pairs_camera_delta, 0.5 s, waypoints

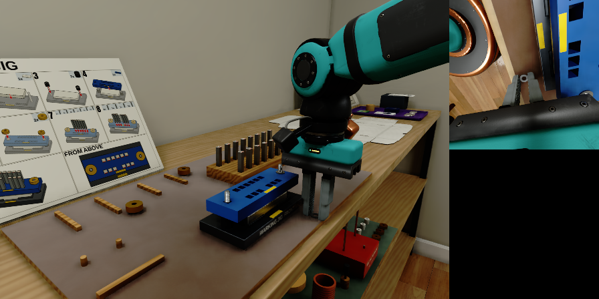R 150 99 506, 1 96 28, -77 -17 62, 15. Camera 258, -1 -96 -28

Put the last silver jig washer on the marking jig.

position x=-11 y=-79 z=-27 rotation rx=+0.0 ry=+0.0 rz=+0.1 grip=-3
